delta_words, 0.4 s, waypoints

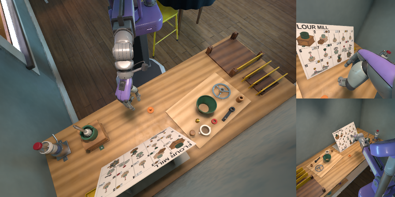R -103 621 262, 31 94 -16, -46 0 -89, 18, tips 15 22 122, 15 73 123, 6 36 87, -8 31 78, -18 33 70. Base. Camera 843, -7 91 42, 100 8 0

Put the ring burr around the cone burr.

R right 143 down 52 near 16 ccw 16 open 1t500500500i500500500m500500499r500500500l500499500 B500500500
